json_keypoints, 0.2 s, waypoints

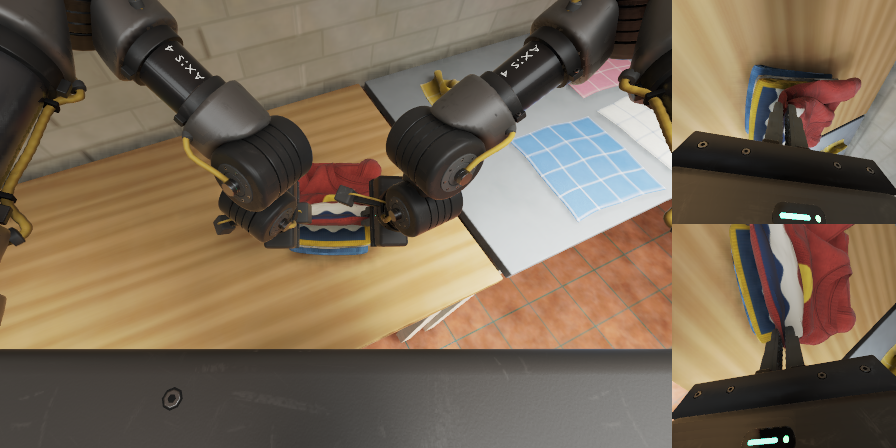R 428 -61 116, 41 25 -88, 90 2 43, 6. L 426 77 117, 43 -10 -90, 90 1 43, 5. Base. Head 0 60. Camera 117 0 639, 50 0 -87, 0 -100 0
{"right": {"points": [378.4, -90.2, 221.4, 415.9, -60.9, 110.5, 439.6, -60.5, 121.7]}, "left": {"points": [373.8, 88.7, 224.1, 437.0, 76.8, 122.0, 414.0, 76.5, 111.0]}, "base": [0.0, 0.0, 0.000], "head": [0.000, 1.052]}

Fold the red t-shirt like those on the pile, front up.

{"right": {"points": [364.9, -91.5, 210.5, 405.5, -62.1, 100.7, 428.6, -61.7, 112.4]}, "left": {"points": [360.3, 88.3, 213.6, 425.9, 76.9, 113.0, 404.0, 76.4, 101.8]}, "head": [-0.003, 1.051]}
